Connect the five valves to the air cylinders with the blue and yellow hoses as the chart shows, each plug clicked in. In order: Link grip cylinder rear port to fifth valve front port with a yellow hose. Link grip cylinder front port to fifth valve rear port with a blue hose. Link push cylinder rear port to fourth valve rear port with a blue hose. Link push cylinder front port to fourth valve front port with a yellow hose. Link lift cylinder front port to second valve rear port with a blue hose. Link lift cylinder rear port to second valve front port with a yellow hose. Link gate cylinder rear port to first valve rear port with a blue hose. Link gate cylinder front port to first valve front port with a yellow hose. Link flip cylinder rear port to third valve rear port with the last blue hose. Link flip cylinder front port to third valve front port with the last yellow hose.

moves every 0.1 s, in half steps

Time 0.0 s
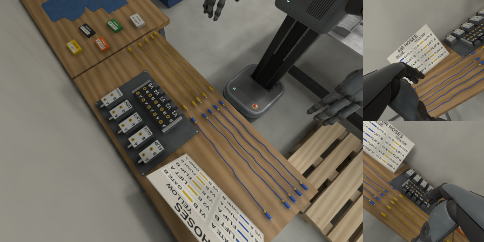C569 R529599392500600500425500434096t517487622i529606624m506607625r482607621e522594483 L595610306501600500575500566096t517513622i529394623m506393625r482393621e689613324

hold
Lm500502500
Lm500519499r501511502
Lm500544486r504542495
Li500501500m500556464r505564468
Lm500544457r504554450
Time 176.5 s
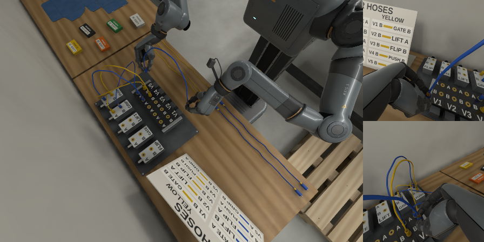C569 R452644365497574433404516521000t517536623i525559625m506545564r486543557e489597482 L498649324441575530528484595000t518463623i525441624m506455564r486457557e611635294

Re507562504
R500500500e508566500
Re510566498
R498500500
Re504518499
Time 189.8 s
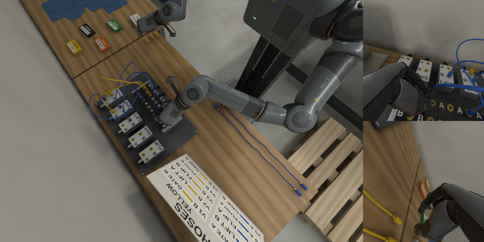C569 R436669444461577551411482458011t517527624i525565625m506544575r487540567e505580497 L464662321448576539539480590000t518464624i524442624m506455564r486457557e587634303

L476514512505500495500e472490511
L477514514503500495500
L484514510501500496500
L491514506
L498512500
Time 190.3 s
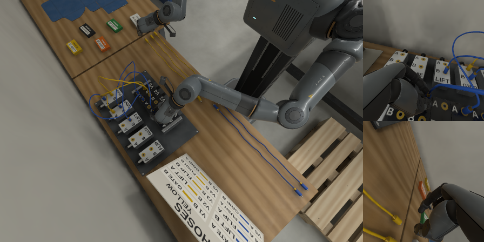C569 R436669444461577551411482458011t517527624i525565625m506544575r487540567e505580497 L459666324451577541538477589000t518464624i524442624m506455564r486457557e581633305

L501512498
L500510500
L500508500
L500508500
L500510500
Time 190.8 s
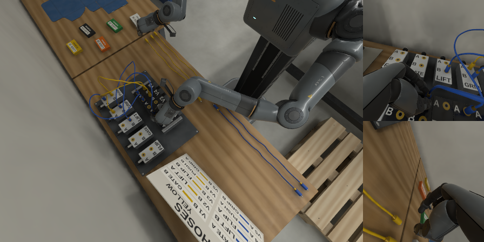C569 R436669444461577551411482458011t517527624i525565625m506544575r487540567e505580497 L459668323450577541538477590000t518464624i524442624m506455564r486457557e581634306

L500512502
Lt504481493
L502508501501500498500
hold
hold
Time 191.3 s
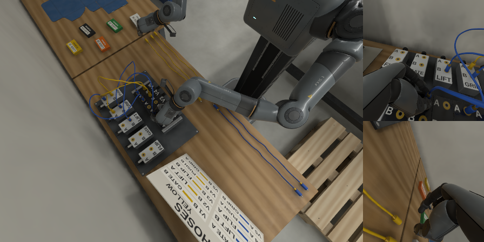C569 R436669444461577551411482458011t517527624i525565625m506544575r487540567e505580497 L459669323450576541538477589000t518464624i524442624m506455564r486457557e582634306

L500508502
hold
hold
hold
hold
hold
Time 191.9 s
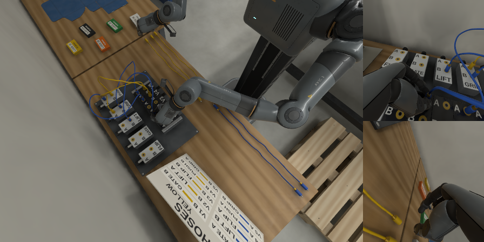C569 R436669444461577551411482458011t517527624i525565625m506544575r487540567e505580497 L459669323450576541538477589000t518464624i524442624m506455564r486457557e581634306

L500510500
L500514498
L500518500
L500520500
L500522498
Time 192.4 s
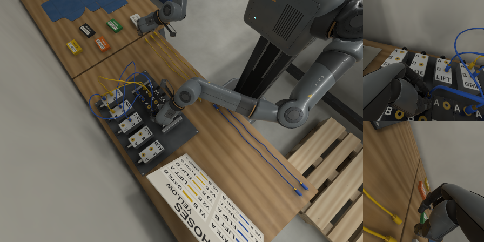C569 R437669444461577551411482458011t517527624i525565625m506544575r487540567e505580497 L459669323450576541539477589000t518465624i524443624m506455564r486457557e581634307

L500524498
L502526500t502480493i498518492
L502528500
L500530498
L500530498t502479492i499516493
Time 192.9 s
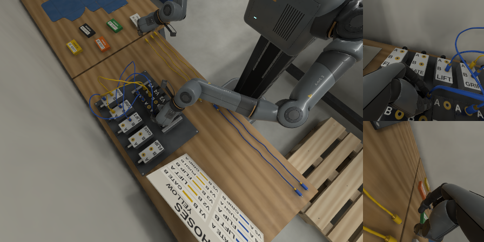C569 R437669444461577551411482458011t517527624i525565625m506544575r487540567e505580497 L459671323450576541539477589000t517465624i524443624m506455564r486457557e582635307

hold
hold
hold
hold
hold
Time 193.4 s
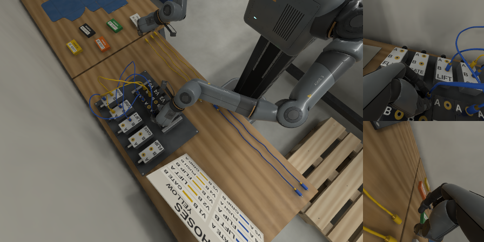C569 R437669444461577551411482458011t517527624i525565625m506544575r487540567e505580497 L459671323450576541539477589000t517465624i524443623m506455564r486457557e582635307

hold
hold
hold
hold
hold
L500514500
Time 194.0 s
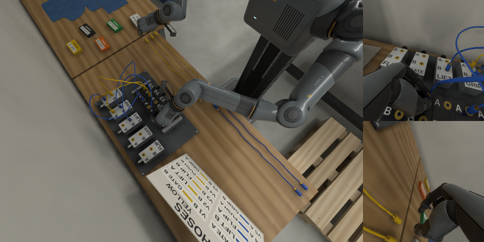C569 R437669444461577551411482458011t517527624i525565625m506544575r487540567e505580497 L459671323450576541539477589000t517465624i524443624m506455564r486457557e582635307

L500506500
L500500500
L502496500t503484495i499512495
L502496500t501495499i499504499
Lt501501500i500500499
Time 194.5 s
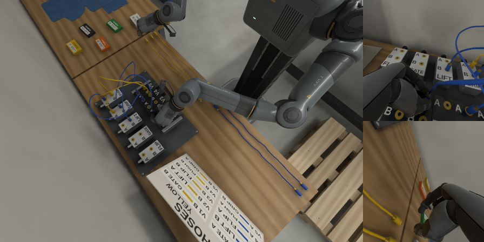C569 R436669444461577551411482458011t517527624i525565625m506544575r487540567e505580497 L459670323451577541538476589000t516465624i524442624m506455564r486457557e581635307

Lt501502500i500499500
Lt501502500i500499500
Lt500502500i500498500
Lt500506500i500496500m500500502r500501501
Li500494501m500501505r500501505
Lm500500506
Li500498501m500500506r500501505
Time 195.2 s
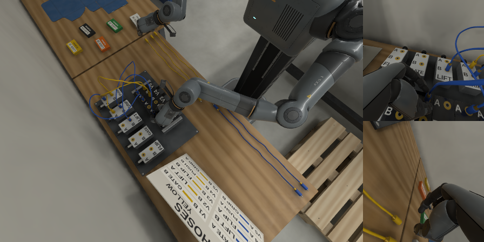C569 R436669444461577551411482458011t517527624i525565625m506544575r487540567e505580497 L459670323451577541538477589010t516472624i525435625m506456568r487458560e581635307

L501498498m500500506r500501505
L509490494
L519480487m500501503r500501504
L528466481m500500502e524486473
L534454473e531480467
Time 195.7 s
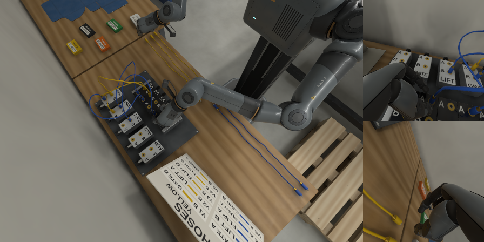C569 R436669444461577551411482458011t517527624i525565625m506544575r487540567e505580497 L463666320451577541538476589011t516473624i525435625m506456574r487460566e585633303

L541436467e536478464
L547430467e538476463
L557432481492502494500e537472466
L564444498486504487500e526470473
L557476523481508482500e512474482
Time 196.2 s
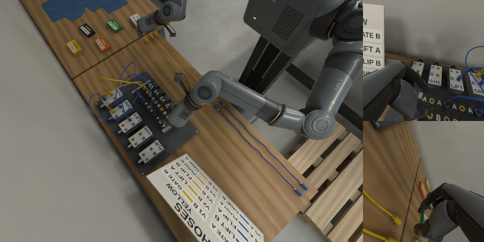C569 R436669444461577551411482458011t517527624i525565625m506544575r487540567e505580496 L477650315454580538538480590011t516473624i525435625m506456575r487460567e594627295

L548508544476510477500
L542526553473508474500
L539530556473508474500
L539532556475510475500
L540530554475510475500
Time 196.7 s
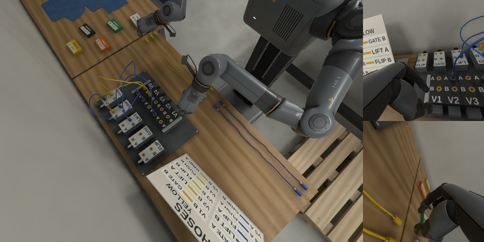C569 R436669444461577551411482458011t517527624i525565625m506544575r487540567e505580497 L489656327475595520542492590011t516473624i525435625m506456575r487460567e590625295

L534526545473508476500
L528520538473508476500e459488517
L523518533475508473500e457482517
L522516530475508473500
L519512528475508475500
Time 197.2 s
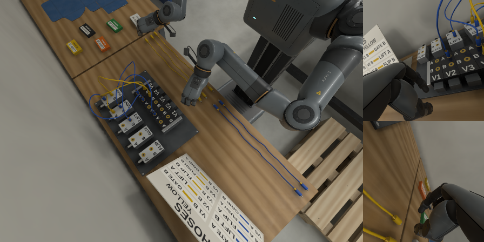C569 R436669444461577551411482458011t517527624i525565625m506544575r487540567e505580497 L498661336498600497548504588011t516473624i525435625m506456575r487460567e580622300

L519512526475510475500e456476521
L519514526475510475500e453462520
L517514527473508476500e453460524
L517514527474508478500e448444530
L517514527476508477500e445426535
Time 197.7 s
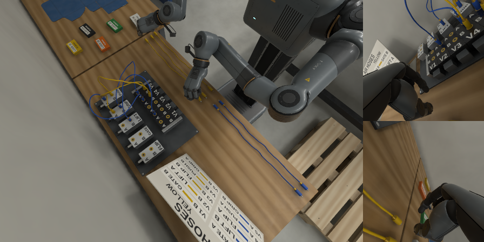C569 R436669444461577551411482458011t517527624i525565625m506544575r487540567e505580497 L504665342518594472557513581011t516473624i525435625m506456575r487460567e567612306

L519514524475508475500e448426540
L519514524475508475500e451434550
L518512522478508479500e459450550
L515510519481506482500e467466548
L512508515486504487500e473476542
